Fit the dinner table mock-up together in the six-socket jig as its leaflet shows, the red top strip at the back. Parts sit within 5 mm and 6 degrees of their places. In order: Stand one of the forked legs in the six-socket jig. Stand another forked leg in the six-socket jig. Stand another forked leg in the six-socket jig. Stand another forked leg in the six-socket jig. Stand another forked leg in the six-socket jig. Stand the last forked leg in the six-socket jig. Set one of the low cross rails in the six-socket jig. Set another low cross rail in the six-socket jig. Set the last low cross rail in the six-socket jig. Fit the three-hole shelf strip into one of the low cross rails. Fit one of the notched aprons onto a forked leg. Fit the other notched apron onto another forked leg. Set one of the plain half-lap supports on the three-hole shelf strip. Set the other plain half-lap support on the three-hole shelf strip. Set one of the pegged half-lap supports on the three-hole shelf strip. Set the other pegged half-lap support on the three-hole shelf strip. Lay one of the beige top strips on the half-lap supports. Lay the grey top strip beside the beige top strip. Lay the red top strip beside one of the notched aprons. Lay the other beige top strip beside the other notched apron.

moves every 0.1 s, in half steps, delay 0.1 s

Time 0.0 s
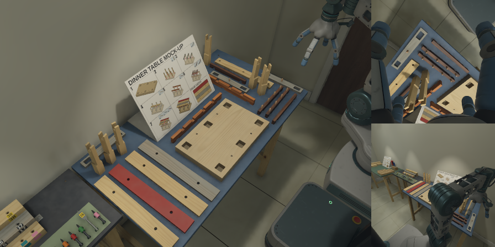C550 R637698513500600500432500427160t500407658i593500658m500593658r407500658e673642452

hold
R500494500
R500480500e500482500
R500464500e500464500
R500454500e500454500
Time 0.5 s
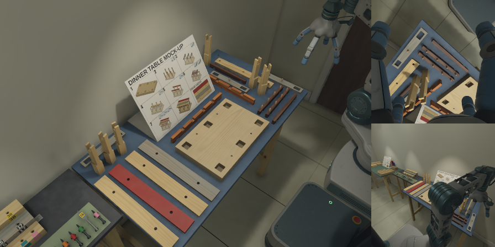C550 R636695513500600500432500427160t500407658i593500658m500593658r407500658e673641452

R500458500e500456500
R500468500e500462500
R500484500
hold
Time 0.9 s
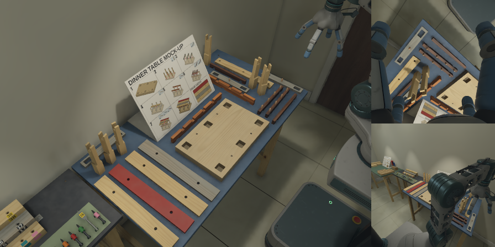C550 R637687513500600500432500427160t500407658i593500658m500593658r407500658e673632452

hold
hold
hold
B500500502
B500500510
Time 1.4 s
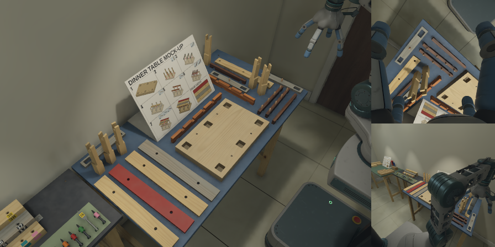C550 R636687513500600500432500427160t500407658i593500658m500593658r407500658e673631452

B500500521
B500500532
R498498498 B500500542
B500500551
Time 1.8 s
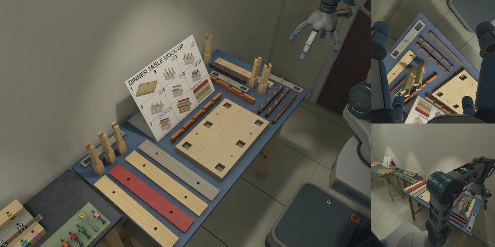C550 R627687508500600500438500421160t500407658i593500658m500593658r407500658e668631450

B500500559
R498500500 B500500565
B500500570
B500500575
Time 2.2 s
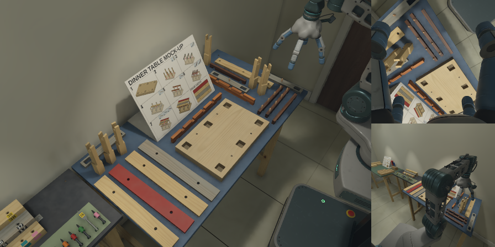C550 R607688493500600500455500411160t500407658i593500658m500593658r407500658e659631444

R500498498 B500500578
B500500580
B500500580
R500500500 B500500578
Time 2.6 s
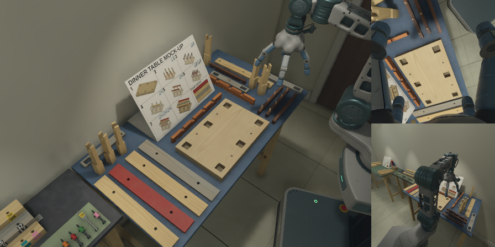C550 R587687470500600500477500403160t500407658i593500658m500593658r407500658e649631435

B500500574
B500500570
B500500564
B500500557
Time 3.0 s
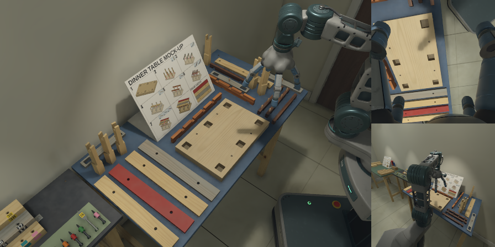C550 R575687449500600500496500400160t500407658i593500658m500593658r407500658e644631427

B500500548
R500500502 B500500539
B500500528
R502502502 B500500518
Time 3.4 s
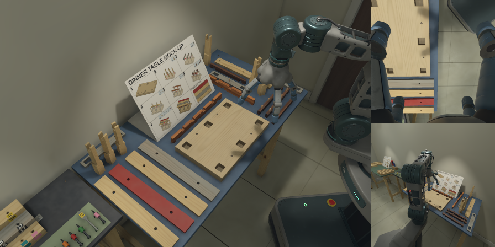C550 R570687432500600500510500400160t500407658i593500658m500593658r407500658e640631420

R502502502
B508500496
R500500502 B522500483
B537499470
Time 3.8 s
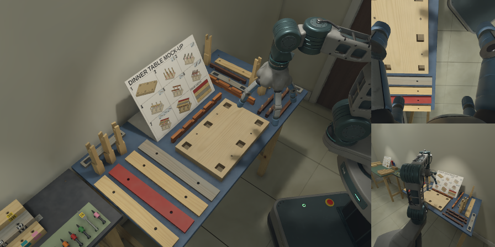C550 R568687431499600500511500401160t500407658i593500658m500593658r407500658e639631418

R494504502 B548498461
B553498458
B552498461
R500500500 B547498465
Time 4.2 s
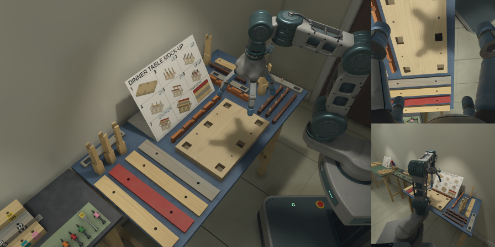C550 R551687444500600500500500400160t500407658i593500658m500593658r407500658e622631422

B536499474
B520500487
hold
hold
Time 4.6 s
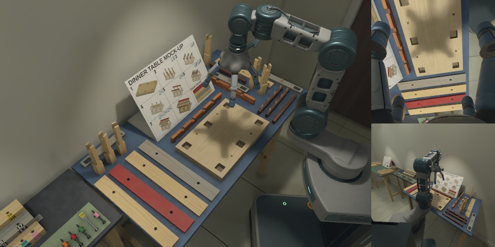C550 R541688452500600500493500400160t500407658i593500658m500593658r407500658e608631427

hold
hold
hold
hold
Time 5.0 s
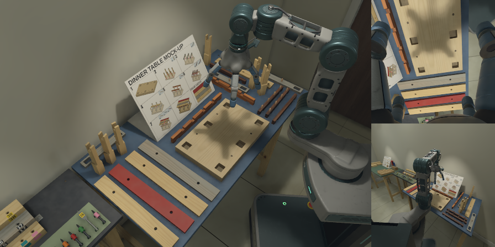C550 R541687452500600500493500400160t500407658i593500658m500593658r407500658e608631427

B504500496
B516500487
B531499473
B544498461
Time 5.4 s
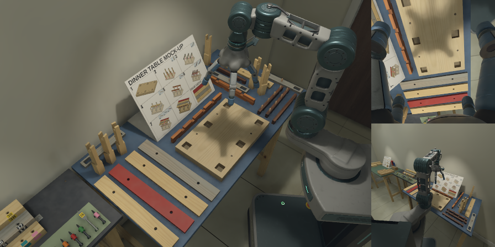C550 R537687457499600500489500401160t500407658i593500658m500593658r407500658e603631429

R498502504 B550498457
B549498460
B540499466
B527499477
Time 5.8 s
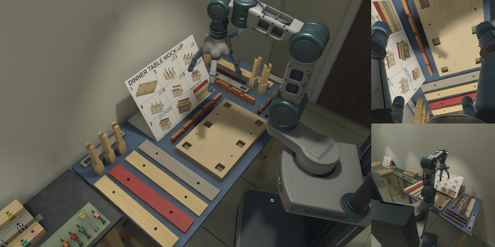C550 R524688474500600500477500403160t500407658i593500658m500593658r407500658e587631438

R504498498
R502498496
hold
hold
